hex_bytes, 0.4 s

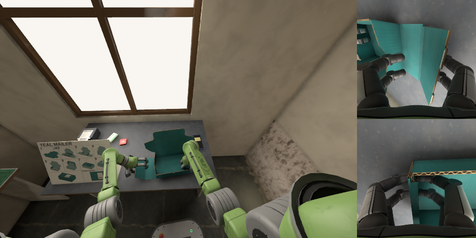R 72 852 370, 0 100 0, -99 0 -14, 4, tips 18 -12 129, 18 8 129, -18 9 130, -18 -12 129. L -240 824 351, 56 82 10, -81 57 -14, 44, tips 18 30 131, 18 -30 131, -18 -30 131, -18 30 131. Base. Camera 865, 0 70 71, 100 0 0

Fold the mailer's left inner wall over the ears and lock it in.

800800800800800800FFF8008008008008008008008008008008008007FB5507B372F7F87FCA70800800800800800800800800800800800800800800800
